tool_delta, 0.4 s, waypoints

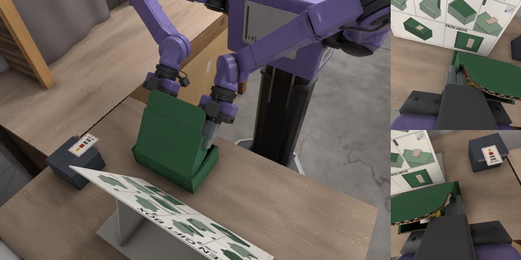R -172 603 597, -41 70 -59, -81 2 58, 2. L -12 605 489, -38 71 -60, -85 -1 52, 6. Camera 737, -5 75 66, 100 6 0

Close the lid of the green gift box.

R464501511501537500498 L463499511498540499495
